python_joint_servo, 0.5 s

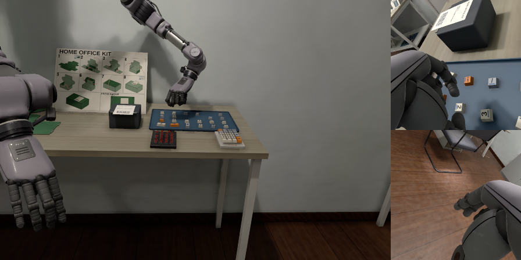R joints 22 -13 63 -16 -49 8, 611 -158 93, 0 0 -100, 100 0 0, 96, tips 15 -12 123, 26 105 124, 5 106 125, -16 106 122, -40 102 103. L joints -20 57 75 101 -74 -116, 217 539 63, 0 0 -100, -5 100 0, 12, tips 16 -28 108, 23 -65 110, 5 -44 74, -11 -40 66, -27 -37 59. Torso joints 612. Base. Camera 1139 -298 460, -64 67 -38, 70 71 6
right.servo_j([0.392, -0.220, 1.094, -0.285, -0.854, 0.134])
right.gripper.move(0.096)
right.move_thumb(0.015, -0.012, 0.123)
right.move_index(0.026, 0.105, 0.124)
right.move_middle(0.005, 0.106, 0.125)
right.move_ring(-0.016, 0.106, 0.122)
right.move_little(-0.040, 0.102, 0.103)
left.servo_j([-0.354, 0.992, 1.314, 1.754, -1.298, -2.023])
left.gripper.move(0.012)
left.move_thumb(0.016, -0.028, 0.108)
left.move_index(0.023, -0.065, 0.110)
left.move_middle(0.005, -0.044, 0.074)
left.move_ring(-0.011, -0.040, 0.066)
left.move_little(-0.027, -0.037, 0.059)
torso.move(0.612)
base.move(0.000, 0.000, 0.000)

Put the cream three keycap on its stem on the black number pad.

left.servo_j([-0.154, 0.811, 1.119, 1.428, -1.540, -2.316])
left.gripper.move(0.011)
left.move_index(0.022, -0.065, 0.109)
left.move_middle(0.005, -0.044, 0.075)
left.move_ring(-0.011, -0.041, 0.066)
left.move_little(-0.027, -0.037, 0.060)
